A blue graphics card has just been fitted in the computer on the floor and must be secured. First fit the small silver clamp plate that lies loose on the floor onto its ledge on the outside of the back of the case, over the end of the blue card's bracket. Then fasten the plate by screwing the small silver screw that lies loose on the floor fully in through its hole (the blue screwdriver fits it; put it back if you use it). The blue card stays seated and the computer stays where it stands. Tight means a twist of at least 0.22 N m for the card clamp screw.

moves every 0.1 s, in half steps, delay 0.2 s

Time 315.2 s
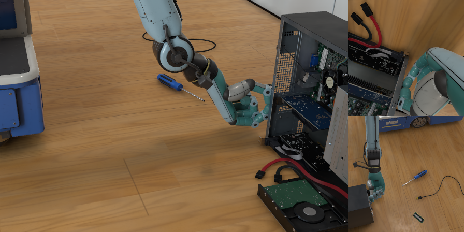C529 R559624492600502509497600509000t521544629i523561630m508553577r488551568l474549562e452496484

R503498499
R503496499
hold
hold
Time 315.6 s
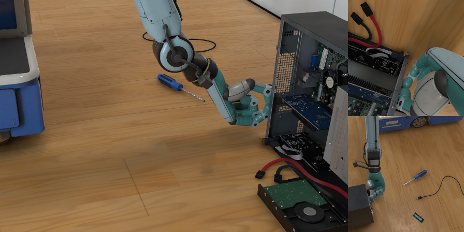C529 R559624492600502509497600509000t521544629i523561630m508553577r488551568l474549562e452495484

Rt501505498i501496498
hold
hold
hold
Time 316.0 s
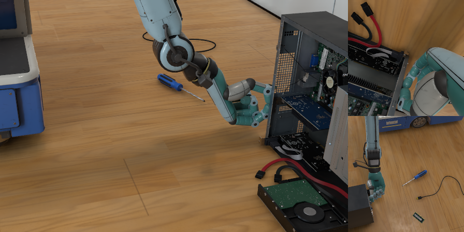C529 R559623492600502509497600509000t521544629i523561629m508553577r488551568l474549562e452495484

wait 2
R503498499497494498500
R501498498495490497500
Rt500506497
R503500499497494498500
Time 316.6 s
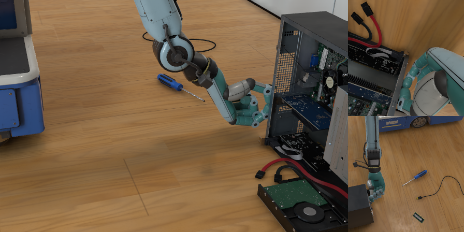C529 R559623492599501511498600508000t521544629i523561629m508553577r488551568l474549562e452495484

hold
hold
hold
R500498500
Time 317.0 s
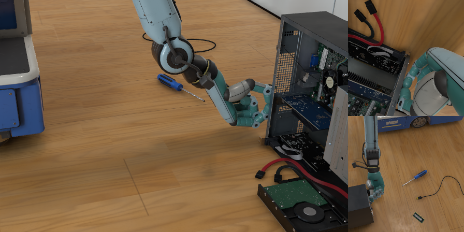C529 R559623492599501514499600506000t521544629i523561630m508553577r488551568l474549562e452496483

hold
hold
R500500500t501506497i500496499
hold
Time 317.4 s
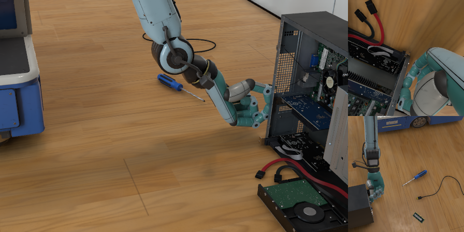C529 R559623492599501514499600506000t521544629i523561630m508553577r488551568l474549562e452496483

hold
hold
hold
hold
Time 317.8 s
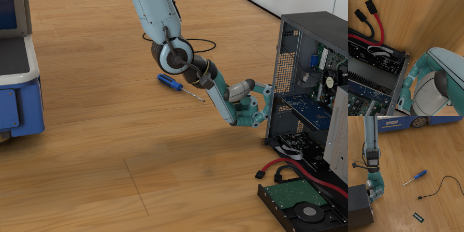C529 R559623492599500514499600506000t521545629i522562631m508553577r488551568l474549562e452496483

R498500499
hold
hold
hold
hold
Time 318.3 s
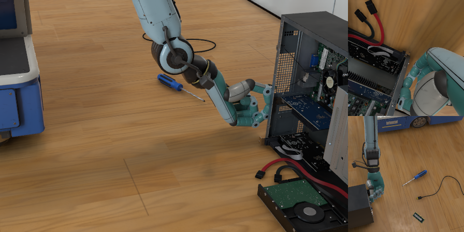C529 R559623492599500514499600506000t521545629i522562631m508553577r488551568l474549562e452496483

hold
R496500500
hold
R497500498t501504497i501497498m500500501r500499501l501500501
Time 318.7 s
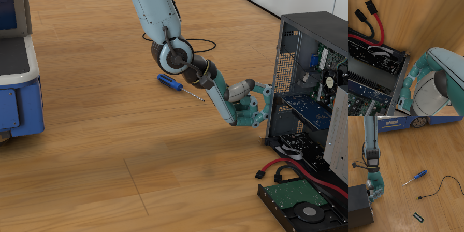C529 R559623492599500514499600506000t521545629i522562631m508553577r488551568l474549562e452496483

Rm500500502r500499502l501499502
Rt501505497i501496497
hold
R500500500
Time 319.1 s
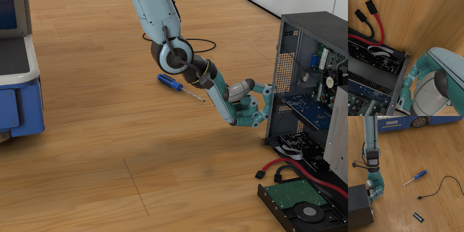C529 R559623492599501514499600506000t521545628i523562631m508552578r488550570l475548563e452495483

Ri501495497m500500499r499500499l500501499
R501500503
R501498503m500500498r500501498
R501498503l500500499
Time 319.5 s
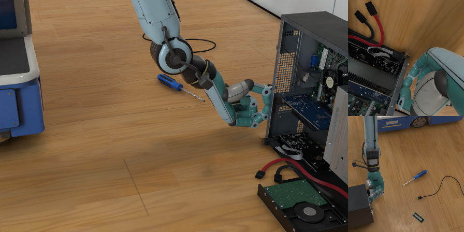C529 R558623492599501514499600506000t521545628i523562631m508553578r488550570l474549563e452496483

R501498503
hold
hold
hold
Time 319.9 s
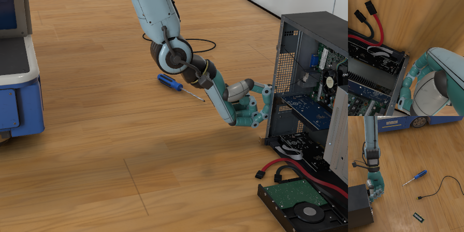C529 R559623492599501514499600506000t521545628i523562631m508553577r488551568l474549562e452495483

hold
hold
hold
R502500501
hold
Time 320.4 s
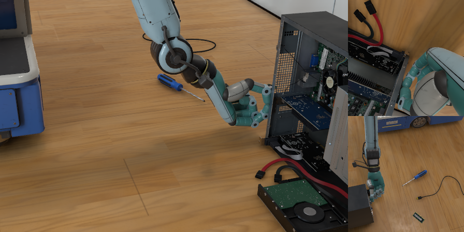C529 R559623492599501514499600506000t521545628i523562631m508553577r488551568l474549562e452495483

hold
hold
hold
hold
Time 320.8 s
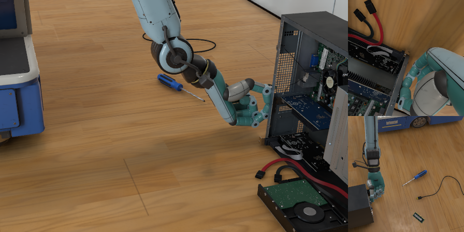C529 R559623492599500514499600506000t521545628i523562631m508553577r488551568l474549562e452496483

hold
R503500499
hold
hold
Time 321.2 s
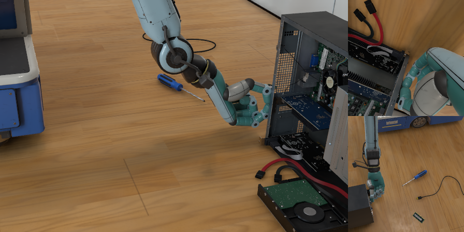C529 R559623492599501514499600506000t521545628i523562631m508553577r488551568l474549562e452496483

hold
hold
R502500501
hold
hold
